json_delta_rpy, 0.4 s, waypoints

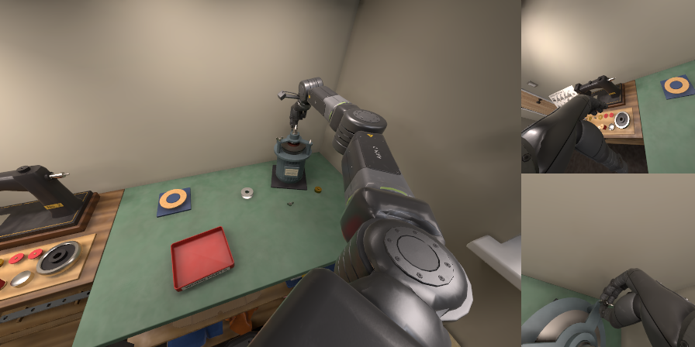R 520 -733 259, 0 0 -100, 76 -65 0, 7, tips 16 34 124, 24 56 125, 6 56 125, -10 40 61, -21 40 55. L 531 146 418, 0 0 -100, -100 0 0, 96, tips 15 12 123, 21 -106 124, 4 -106 125, -13 -107 122, -28 -104 102. Base. Head -44 40. Camera 58 -61 650, 54 -53 -65, -69 -72 1

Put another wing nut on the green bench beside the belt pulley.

{"right": {"position": {"x": -0.3, "y": -0.2, "z": 9.7}, "grip": 0.00, "thumb": {"thumb_x": 0.7, "thumb_y": 8.7, "thumb_z": -2.6}, "index": {"index_x": -0.6, "index_y": -3.2, "index_z": -1.3}, "middle": {"middle_x": -0.3, "middle_y": -4.7, "middle_z": -1.9}, "ring": {"ring_x": 0.0, "ring_y": 0.9, "ring_z": -3.8}, "little": {"little_x": 0.1, "little_y": 1.1, "little_z": -2.7}}, "left": {"position": {"x": -0.1, "y": 0.0, "z": 0.1}}, "base": {"forward": -0.1, "left": 0.0, "turn_left": 0.0}}
